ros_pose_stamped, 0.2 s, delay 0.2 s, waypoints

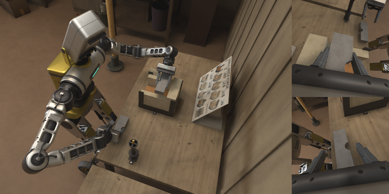R 264 -147 107, 3 79 -62, 100 -4 0, 83. L 451 172 211, -4 -75 -66, -100 5 0, 57. Base. Camera 583 -723 1193, -16 61 -78, 96 29 3
right_pose: {position: {x: 0.2635, y: -0.1468, z: 0.1066}, orientation: {x: -0.648, y: -0.624, z: -0.316, w: 0.303}}
right_gripper: {position: 0.0830}
left_pose: {position: {x: 0.4510, y: 0.1719, z: 0.2114}, orientation: {x: 0.629, y: -0.658, z: 0.285, w: 0.299}}
left_gripper: {position: 0.0568}
base: {forward: 0.0000, left: 0.0000, turn_left: 0.000}

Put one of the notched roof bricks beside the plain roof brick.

right_pose: {position: {x: 0.2639, y: -0.1459, z: 0.1069}, orientation: {x: -0.648, y: -0.624, z: -0.316, w: 0.303}}
left_pose: {position: {x: 0.4535, y: 0.1706, z: 0.1814}, orientation: {x: 0.630, y: -0.658, z: 0.285, w: 0.299}}
left_gripper: {position: 0.0467}
base: {forward: 0.0000, left: 0.0000, turn_left: -0.001}
